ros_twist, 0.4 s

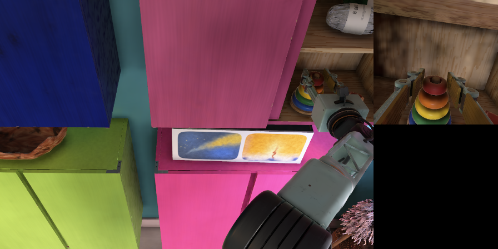R 996 -594 430, 98 0 -17, 0 -100 0, 55. Base. Camera 149 -157 1149, 66 -1 -75, 0 -100 1

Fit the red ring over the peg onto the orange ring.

twist: {linear: {x: 0.001, y: 0.000, z: -0.018}, angular: {x: 0.00, y: 0.00, z: 0.00}}
gripper: {position: 0.028}
cmd_vel: {linear: {x: 0.000, y: 0.000}, angular: {z: 0.000}}
